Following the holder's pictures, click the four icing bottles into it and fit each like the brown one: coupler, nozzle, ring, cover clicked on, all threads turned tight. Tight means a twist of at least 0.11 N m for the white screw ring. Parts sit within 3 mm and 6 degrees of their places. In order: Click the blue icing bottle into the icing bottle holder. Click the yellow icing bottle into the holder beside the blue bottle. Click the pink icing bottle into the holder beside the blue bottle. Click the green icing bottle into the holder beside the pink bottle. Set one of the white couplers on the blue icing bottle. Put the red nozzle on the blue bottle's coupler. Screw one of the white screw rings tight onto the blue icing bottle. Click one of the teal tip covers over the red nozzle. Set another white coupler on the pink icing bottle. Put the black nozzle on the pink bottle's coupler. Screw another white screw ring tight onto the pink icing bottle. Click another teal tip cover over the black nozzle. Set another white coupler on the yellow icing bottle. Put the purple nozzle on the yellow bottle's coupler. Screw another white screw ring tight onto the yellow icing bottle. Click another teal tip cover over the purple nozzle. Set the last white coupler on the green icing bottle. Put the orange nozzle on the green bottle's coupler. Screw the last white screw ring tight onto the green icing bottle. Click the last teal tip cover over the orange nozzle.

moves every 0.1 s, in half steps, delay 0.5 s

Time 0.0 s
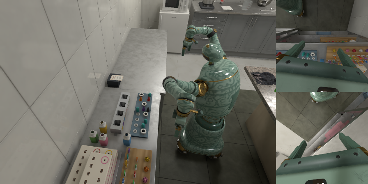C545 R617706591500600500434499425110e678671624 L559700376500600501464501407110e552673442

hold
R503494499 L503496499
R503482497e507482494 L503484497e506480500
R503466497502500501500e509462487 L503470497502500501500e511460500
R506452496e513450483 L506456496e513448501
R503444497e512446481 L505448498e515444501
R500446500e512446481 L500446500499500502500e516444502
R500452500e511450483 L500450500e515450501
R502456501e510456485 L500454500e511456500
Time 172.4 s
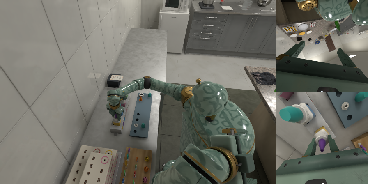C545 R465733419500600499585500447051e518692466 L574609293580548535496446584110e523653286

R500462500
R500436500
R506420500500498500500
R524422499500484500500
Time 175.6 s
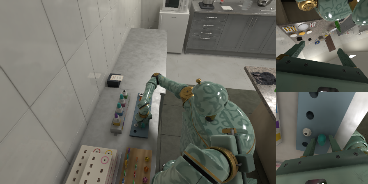C545 R511755417500600500593500536045e538699484 L574609293580548535496446584110e523653286

hold
hold
R501496501500500500491
R500478500500496500500
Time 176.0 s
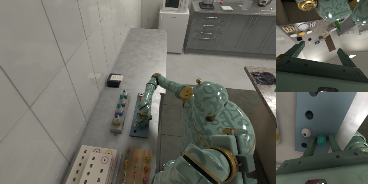C545 R511756417499600500593501536040e538699484 L574609293580548535496446584110e523653286

R497456500500492500500
R482430501500486500500
R463412503500480500500
R446408500500478500500
R434414501500478500500
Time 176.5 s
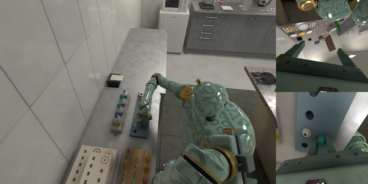C545 R511755417500600500593500537026e538699484 L574609293580548535496446584110e523653286

R424422502500476500500
R417430504500476500500
R411438504501478501500
R408446504501478501500
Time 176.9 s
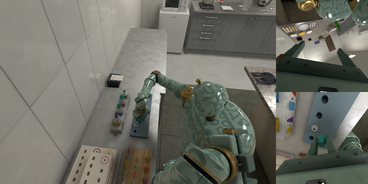C545 R506739418499600500588501548026e535693484 L574609293580548535496446584110e523653286

R404460505500478503500
R405474503500478503500
R428494504500480503500
R455508502501484501500
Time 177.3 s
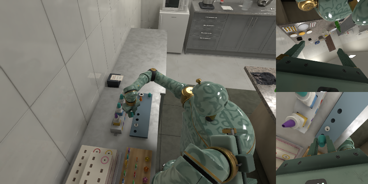C545 R486721418500600499577500564026e526682476 L574609293580548535496446584110e523653286

R479512501501490501500
hold
hold
hold
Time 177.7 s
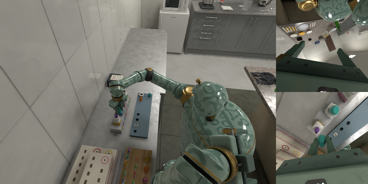C545 R467715419501600499566501575026e518676467 L574609293580548535496446584110e523653286

R503510500
R503524500
R501538499
R500542500
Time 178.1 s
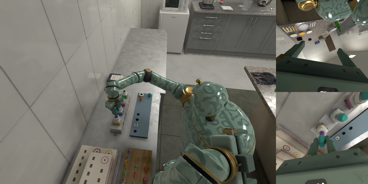C545 R464717419500600499562501578026e517676466 L574609293580548535496446584110e523653286

R501534501
R503524500
R501524499
R501530499
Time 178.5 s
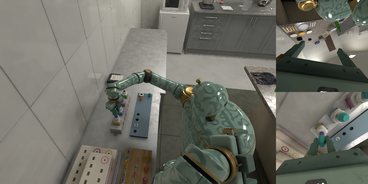C545 R465721419500600499562500578026e517679466 L574609293580548535496446584110e523653286

R500530500
R501530501
hold
hold
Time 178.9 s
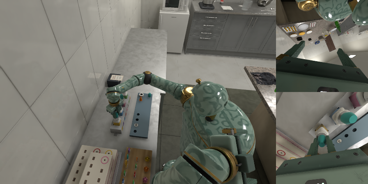C545 R465727419500600499562501578026e518682467 L574609293580548535496446584110e523653286

R503520500
R503510500
R503502500
R503494500
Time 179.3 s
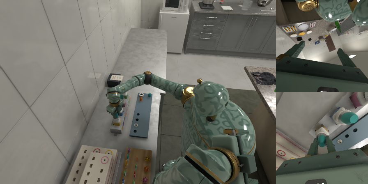C545 R465727419499600499563501578026e518682467 L575609293580548535496446584110e523653286

R501492499
hold
hold
hold
hold
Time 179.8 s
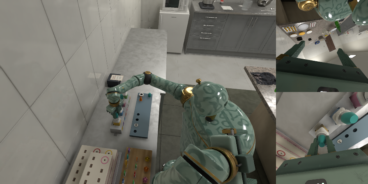C545 R465727419500600499562501578026e518682467 L574609293581548535496446584110e523653286

R503492500500500500515
hold
hold
hold
R500490500
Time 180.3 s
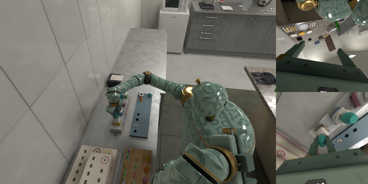C545 R465727419500600499562501578026e518682466 L574609293580548535496446584110e523653286

R501472499
R504444499
R506420500500498500500
R524440502500490500488
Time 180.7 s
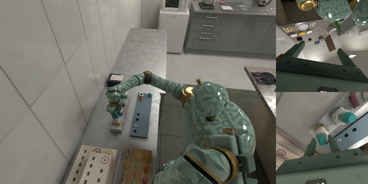C545 R465726419500600499562501578041e518681467 L575609293580548535496446584110e523653286

R555496505500480500500
R576544506500474500500
R579564506500472500500
R576572503500472500500
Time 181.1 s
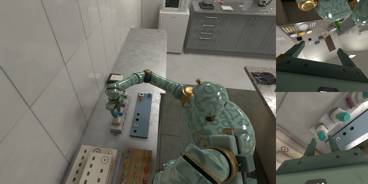C545 R465715418500600499562501579041e518675466 L574609293580548535496446584110e523653286

R574574503500470500500
R571574503499470499500
R565574503499472499500
R554566503501474499500
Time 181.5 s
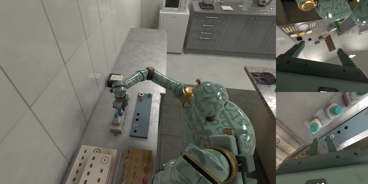C545 R479720419499600500547501588029e524678474 L574609293580548535496446584110e523653286

R535548502501476499500
R518526499499484499500
R508510500499492499500
R503502500500498500500
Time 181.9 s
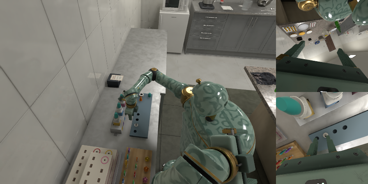C545 R492735420499600499530501596029e530684480 L574609293580548535496446584110e523653286

hold
R500498500
hold
hold
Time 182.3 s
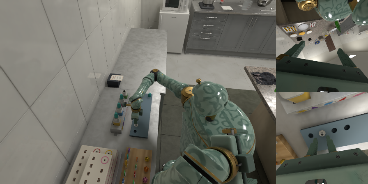C545 R499744420500600499515501599029e534689483 L574609293580548535496446584110e523653286

R499498501
hold
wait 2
R500522500
R501546501
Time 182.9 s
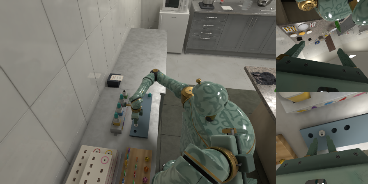C545 R499744420500600500515500599029e534689483 L574609293580548535496446584110e523653286

R503552500
R501544499
R500528500
R500512500
hold
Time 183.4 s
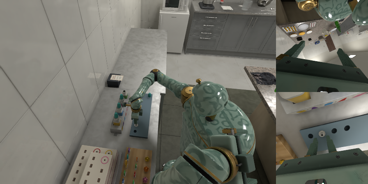C545 R498747420500600500515500599029e534691483 L574609293580548535496446584110e523653286

R501500499
R503500500500500500480
hold
hold
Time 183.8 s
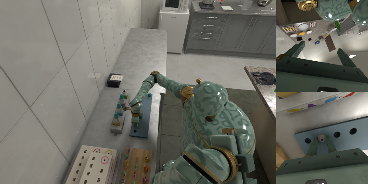C545 R498755421500600500515500599029e534694483 L574609293580548535496446584110e523653286

hold
R500496500
R500480500500500500495
R499458501
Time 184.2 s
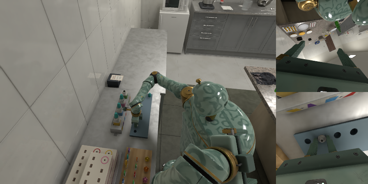C545 R498755420500600500515500599014e534694483 L574609293580548535496446584110e523653286

R496434513500494500500
R491420528500486500500
R483426554500482500500
R474440573500478500500
R468452585500476500500
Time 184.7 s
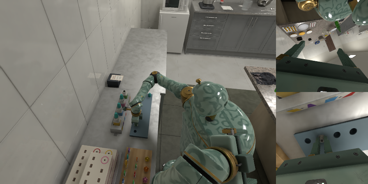C545 R498752421500600500515500599013e534692483 L574609293580548535496446584110e523653286

R468460587501476499500
R467464589503476500500
R467468589501476501500
R465472593501478501500
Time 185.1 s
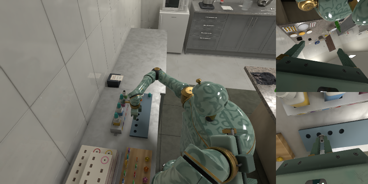C545 R495737429499600499504501600013e540685488 L574609293580548535496446584110e523653286

R464474594501476501500
R465480593500476500500
R465484593501476501500
R465492593503476500500
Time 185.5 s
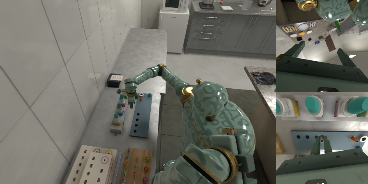C545 R488728448500600499486501599013e546681491 L574609293580548535496446584110e523653286

R468500587503476500500
R474508565501478501500
R484512541501484501500
R493510518503490500500
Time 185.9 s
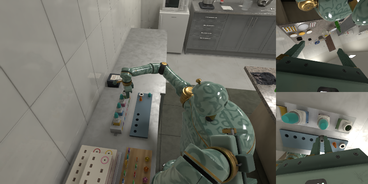C545 R481724468500600498469502595013e548679492 L574609293580548535496446584110e523653286

hold
hold
hold
hold
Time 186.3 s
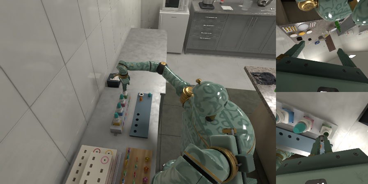C545 R474724484500600498454502589013e545679491 L574609293580548535496446584110e523653286

hold
R501500499
hold
hold
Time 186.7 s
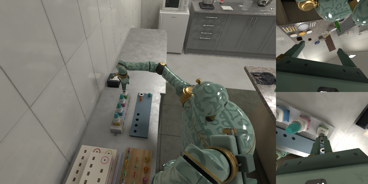C545 R474725485500600499452501588013e545679490 L574609293580548535496446584110e523653286

hold
R501506499
R503512500
R503516500
R503518500499500501500
R500516500
R500510500
hold
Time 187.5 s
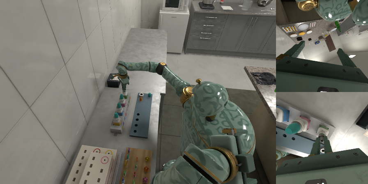C545 R474727485500600499452500588013e545680491 L574609293580548535496446584110e523653286

hold
hold
R503500500500500500513
hold
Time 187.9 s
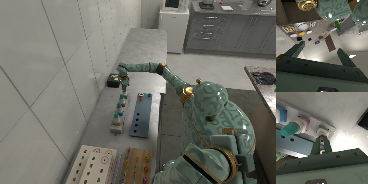C545 R474730485499600499452501588013e546681491 L574609293580548535496446584110e523653286

hold
hold
R500490500
R501472499500496500500
R518460499500490500500
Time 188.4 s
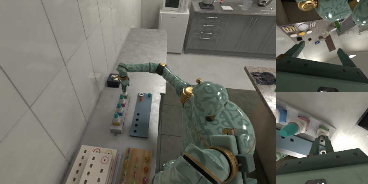C545 R474730485499600499452501588026e546681491 L574609293580548535496446584110e523653286

R547460499500484500500
R569482499500482500514
R581516499500480500500
R582546498500478500500
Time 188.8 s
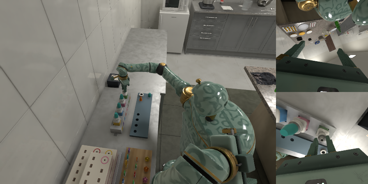C545 R474728485499600499451501587026e546680491 L574609293580548535496446584110e523653286

R579558498500478500500
R575562496499480499500
R569564496499480499500
R555556499499480499500e549512505 Le499500499
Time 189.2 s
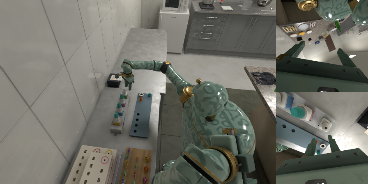C545 R485723485499600499442500581040e554679494 L574609293580548535496446584110e523653286

R537540500500482500500
R520524497500488500500
R509510497
hold
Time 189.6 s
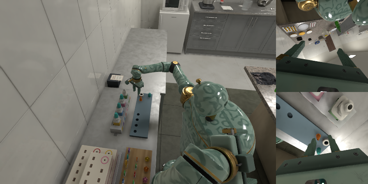C545 R503738484499600499428500569040e574682499 L574609293580548535496446584110e523653286

hold
hold
hold
R500522500
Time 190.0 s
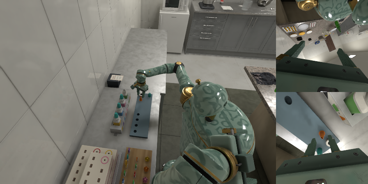C545 R508744484499600499422500562040e579684499 L574609293580548535496446584110e523653286

R500546500
R501552501
R500542500
R501526499
R503512500
R501504501
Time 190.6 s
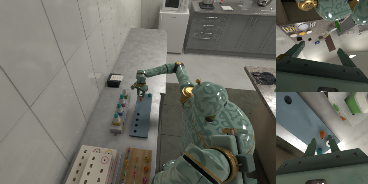C545 R508746484499600499422500563040e578684499 L574609293580548535496446584110e523653286

hold
hold
R500498500500500500476
hold
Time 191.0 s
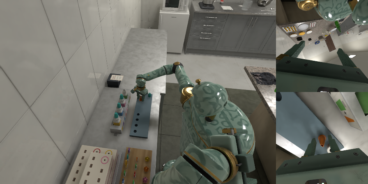C545 R508755484499600499422500563040e577684499 L574609293580548535496446584110e523653286

hold
hold
R501496499500498500500
R500480500500496500500
R497458500500494500500
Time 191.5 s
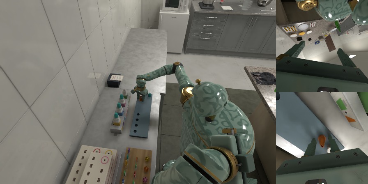C545 R508756484499600499422500563026e577684499 L574609293580548535496446584110e523653286

R483432500500488500500
R469412500500482500500
R452410500501480499500
R439418501501480499500
